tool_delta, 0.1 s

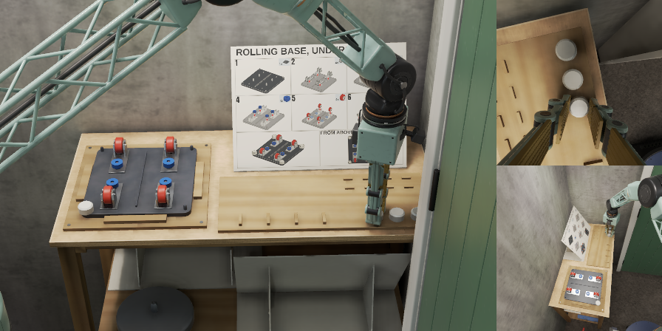R 258 1109 1385, 0 100 0, -34 0 -94, 32. Base. Camera 1145, -1 58 81, 100 2 0

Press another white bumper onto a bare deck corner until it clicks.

R500500500500500500491 B500500500
